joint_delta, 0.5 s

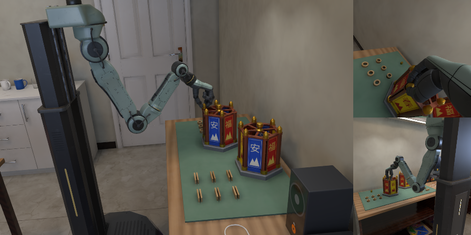R joints -16 15 125 3 -99 -4, 575 175 230, 7 2 -100, 93 36 7, 11, tips 20 41 147, 30 70 149, 8 72 149, -13 52 67. Torso joints 643. Base. Camera 394 -1309 774, 2 93 -38, 100 -5 -7

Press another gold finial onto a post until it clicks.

R501487481500525498489t504532487i498485494m499483493r500500500 T499 B500500500
